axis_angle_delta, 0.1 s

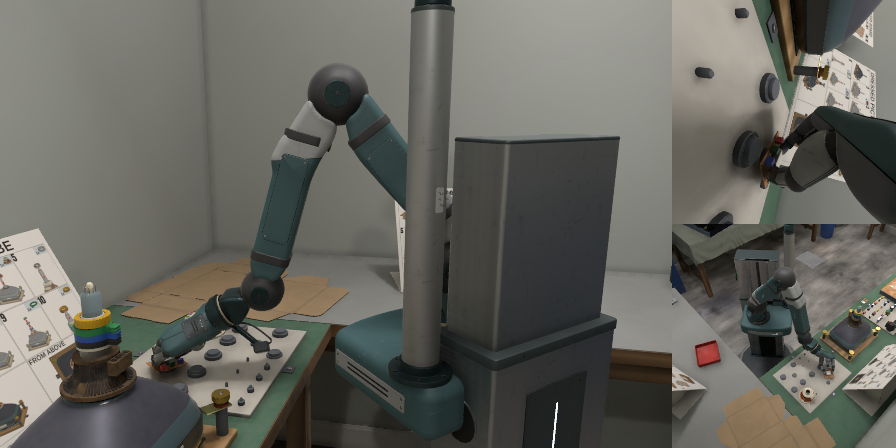R 362 420 26, 74 16 -65, -20 98 1, 13, tips 14 27 124, 15 65 125, 7 46 63. Base. Camera -579 631 473, 83 -51 -21, -52 -85 0

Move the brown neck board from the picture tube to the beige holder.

position: 0.0 0.0 0.0; gripper: 3.0; thumb: 0.1 -1.6 0.0; index: 0.0 1.6 0.0; middle: 0.0 0.0 0.2
base: 0.0 0.0 0.0
